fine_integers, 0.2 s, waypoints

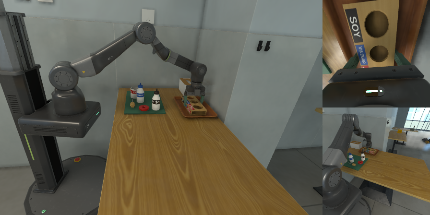R 730 215 26, 0 0 -100, 98 18 0, 96. Base. Camera 522 -778 469, 1 90 -44, 100 2 6
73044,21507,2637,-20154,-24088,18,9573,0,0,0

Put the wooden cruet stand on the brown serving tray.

73020,21525,2541,-20057,-24159,51,10973,-6,-4,0
